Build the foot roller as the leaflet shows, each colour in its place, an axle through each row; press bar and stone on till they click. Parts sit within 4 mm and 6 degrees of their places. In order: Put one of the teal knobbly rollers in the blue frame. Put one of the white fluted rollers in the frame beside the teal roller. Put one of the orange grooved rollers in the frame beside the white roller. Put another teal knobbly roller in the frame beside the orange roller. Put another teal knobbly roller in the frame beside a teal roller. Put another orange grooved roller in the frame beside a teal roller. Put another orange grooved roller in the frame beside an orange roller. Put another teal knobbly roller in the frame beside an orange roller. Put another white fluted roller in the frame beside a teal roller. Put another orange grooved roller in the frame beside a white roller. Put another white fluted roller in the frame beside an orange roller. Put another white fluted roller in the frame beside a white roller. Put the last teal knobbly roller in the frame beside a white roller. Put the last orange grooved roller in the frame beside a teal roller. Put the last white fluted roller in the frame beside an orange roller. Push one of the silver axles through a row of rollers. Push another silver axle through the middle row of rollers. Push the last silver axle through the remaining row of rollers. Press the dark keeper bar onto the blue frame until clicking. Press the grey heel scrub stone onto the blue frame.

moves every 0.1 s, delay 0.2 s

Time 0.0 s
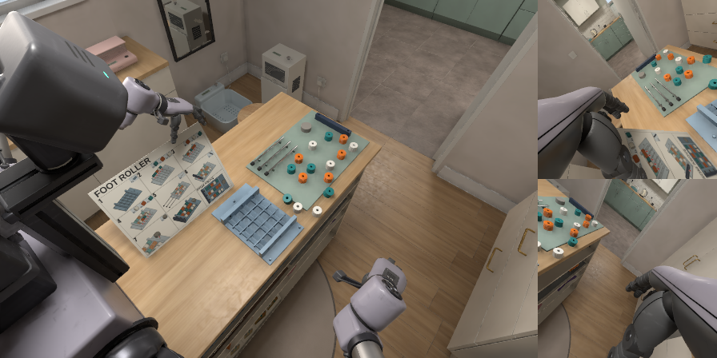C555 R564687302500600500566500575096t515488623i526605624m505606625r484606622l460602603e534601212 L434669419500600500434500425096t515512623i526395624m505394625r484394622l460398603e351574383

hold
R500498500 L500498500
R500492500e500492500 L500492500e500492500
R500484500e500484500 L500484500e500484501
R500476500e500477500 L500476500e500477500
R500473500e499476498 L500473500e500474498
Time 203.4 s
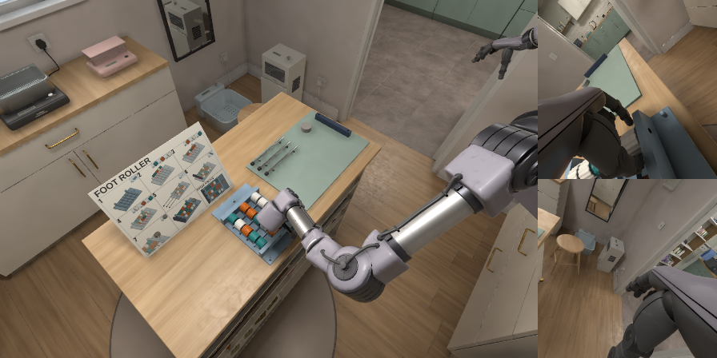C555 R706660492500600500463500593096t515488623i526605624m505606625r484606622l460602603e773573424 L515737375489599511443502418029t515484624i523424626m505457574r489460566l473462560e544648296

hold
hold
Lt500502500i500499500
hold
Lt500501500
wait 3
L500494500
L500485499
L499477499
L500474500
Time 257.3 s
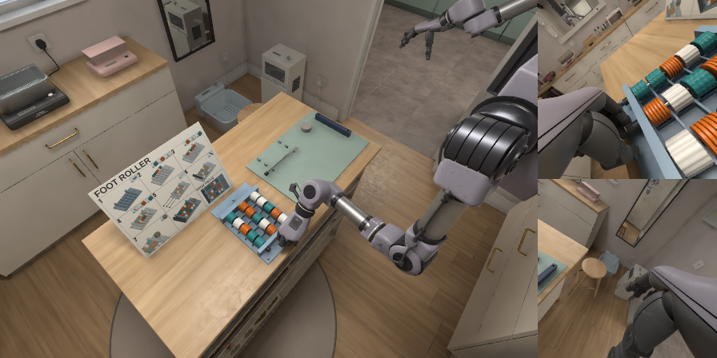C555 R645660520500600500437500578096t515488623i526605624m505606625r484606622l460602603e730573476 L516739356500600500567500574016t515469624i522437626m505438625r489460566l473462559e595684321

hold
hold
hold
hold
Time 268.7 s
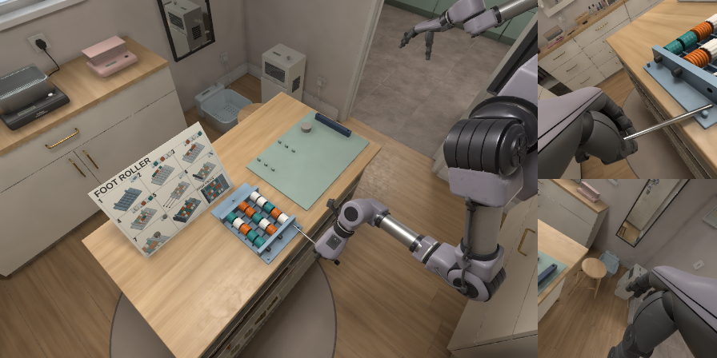C555 R645660520500600500437500578096t515488623i526605624m505606625r484606622l460602603e730573476 L545739346500598518568486572004t515463624i521444625m505445624r488458559l473462555e623674303

Lm500494501r500501505l500501504
Li500498501r500501504
hold
Lr500500502l500500501
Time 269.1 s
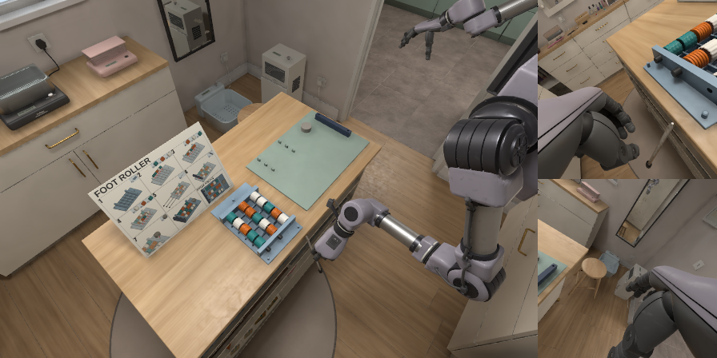C555 R645660520500600500437500578096t515488623i526605624m505606625r484606622l460602603e730573476 L545739346500598518568486572018t514469624i522436625m505437625r489459564l473463558e623674303

Lr500500501
L500498500
L500492500
L500484500
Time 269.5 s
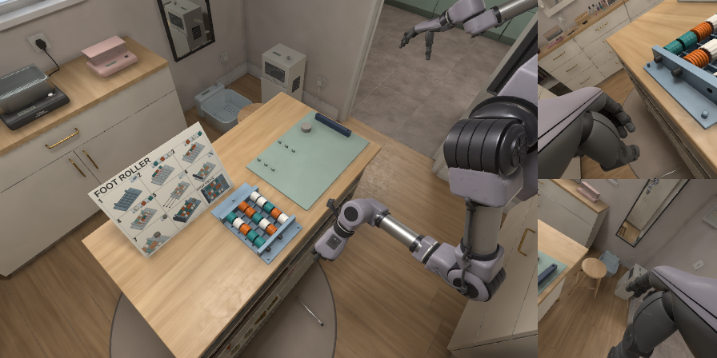C555 R645660520500600500437500578096t515488623i526605624m505606625r484606622l460602603e730573476 L545739346500598518568486572019t514470624i522436626m505436625r489460566l473463559e623674303

L500479499
L500478499
L500481500
L500484501
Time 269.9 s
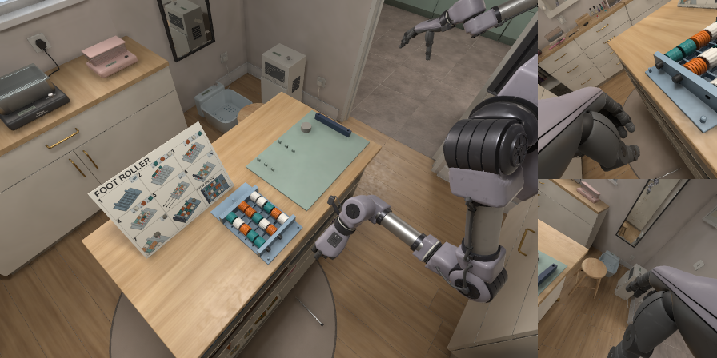C555 R645660520500600500437500578096t515488623i526605624m505606625r484606622l460602603e730573476 L545732346500598518568486572019t514470624i522436626m505436625r489460566l473463559e623673301

L500490501
L500496500
hold
hold
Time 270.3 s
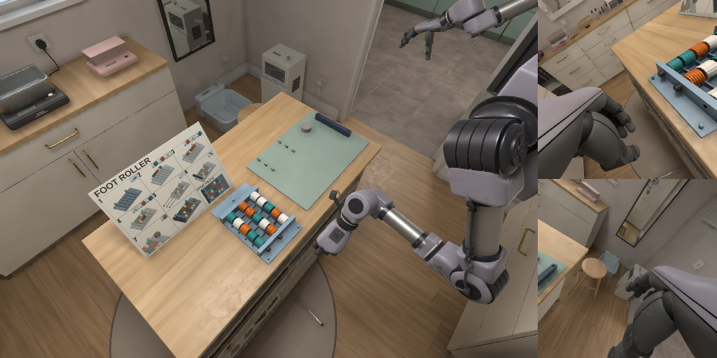C555 R645660520500600500437500578096t515488623i526605624m505606625r484606622l460602603e730573476 L545727346500598518568486572019t514470624i522436626m505436625r489460566l473463559e623673301

L494500513
L488500527499500500500
L481500539498501500500
L477500543497501500500
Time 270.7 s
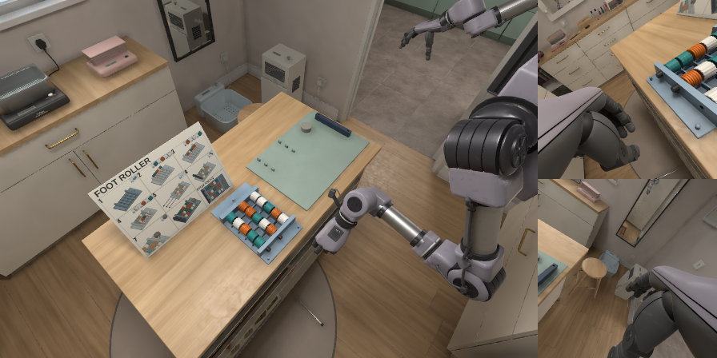C555 R645660520500600500437500578096t515488623i526605624m505606625r484606622l460602603e730573476 L542727351500598518568486572019t514470624i522436626m505436625r489460566l473463559e622676307

L472499548497502501500
L468499553496502501500
L466500555496502500500
L466500555496501500500
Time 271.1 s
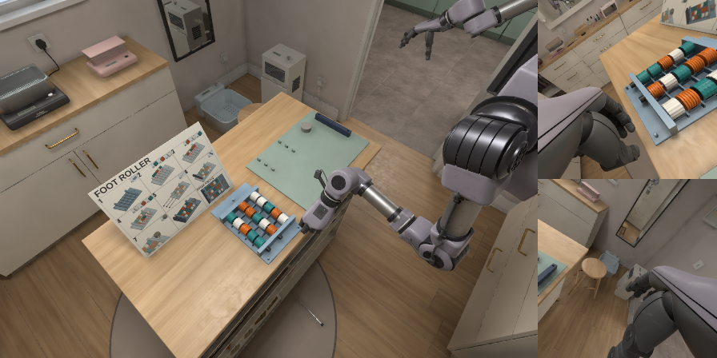C555 R645660520500600500437500578096t515488623i526605624m505606625r484606622l460602603e730573476 L531727370500599513569490571019t514470624i522436626m505436625r489460566l473463559e612684330

L467499555497502501500
L469499557497502501500
L474500559497502500500
L481500560497502500500
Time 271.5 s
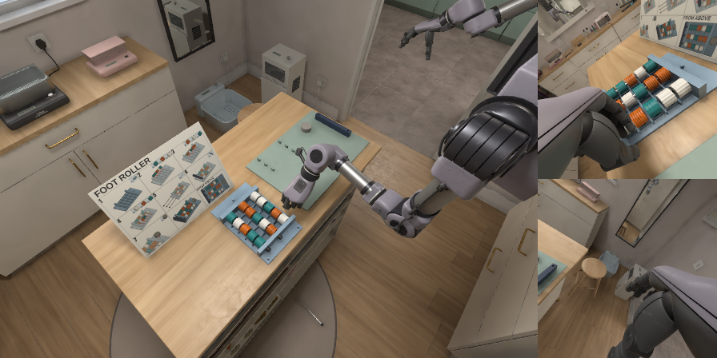C555 R645660520500600500437500578096t515488623i526605624m505606625r484606622l460602603e730573476 L518727393500600508571494570019t514470624i522436626m505436625r489460566l473463559e597684353

L488500559497502501500
L492501554497502501500
L492502547498501500500
L490504542498501500500
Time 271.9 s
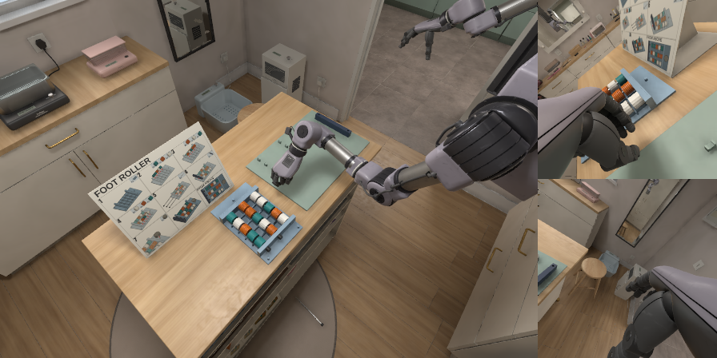C555 R645660520500600500437500578096t515488623i526605624m505606625r484606622l460602603e730573476 L511727417500600503573498569019t514470624i522436626m505436625r489460566l473463559e587677374

L490506534
L491506527499501500500
L493504516
hold
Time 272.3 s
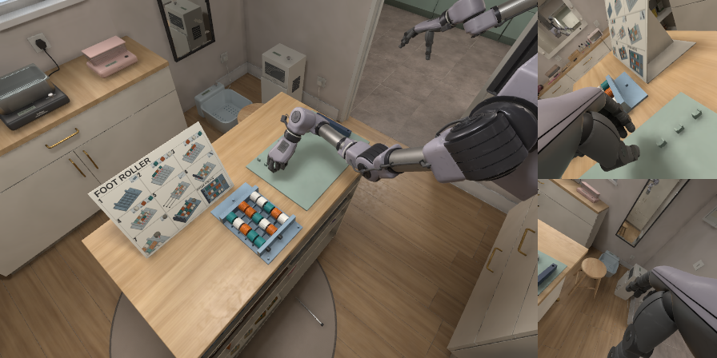C555 R645660520500600500437500578096t515488623i526605624m505606625r484606622l460602603e730573476 L507729432500600500574500568019t514470624i522436626m505436625r489460566l473463559e578667388

hold
hold
hold
B500495500
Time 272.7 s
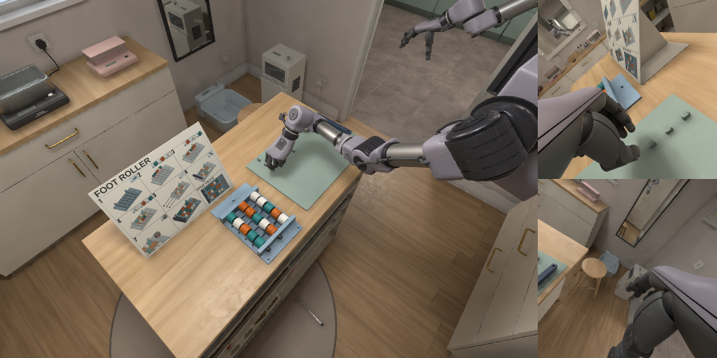C555 R645660520500600500437500578096t515488623i526605624m505606625r484606622l460602603e730573476 L506729433500600500574500568019t514470624i522436626m505436625r489460566l473463559e577665389

B501486500
B502475500
B503466500
B504457500
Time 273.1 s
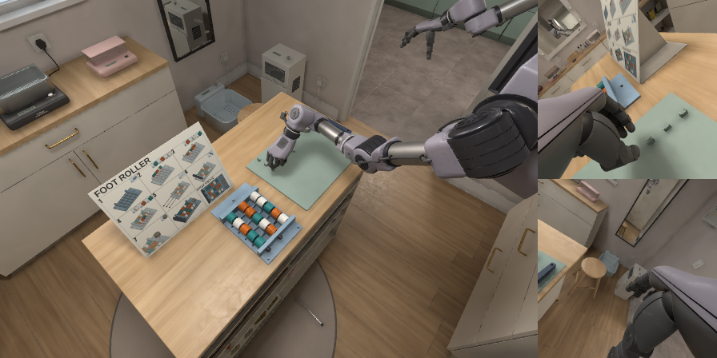C555 R649660524500600500437500578096t515488623i526605624m505606625r484606622l460602603e734573479 L510729436500600500574500568019t514470624i522436626m505436625r489460566l473463559e580665392

B505449500
B506442499
B506435499
B507431500
